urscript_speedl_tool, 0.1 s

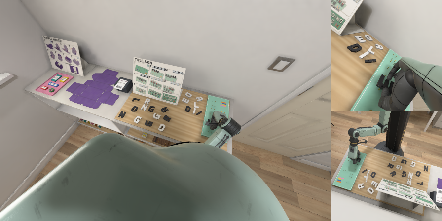R 337 737 344, -2 100 1, 32 0 95, 15, tips 22 33 129, 23 80 130, 8 54 75, -14 52 67. Base. Head 41 58. Camera 791, 0 85 52, 100 0 0

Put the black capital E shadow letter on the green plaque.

speedl(in_tool([-0.003, -0.001, 0.014, 0.01, 0.05, -0.01]), a=5)
rq_move(255)
set_thumb([0.000, 0.000, 0.000])
set_index([0.000, 0.000, 0.000])
set_middle([0.000, 0.000, 0.000])
set_ring([0.000, 0.000, 0.000])
set_base([0.000, 0.000, 0.00])
set_head([0.00, 0.00])
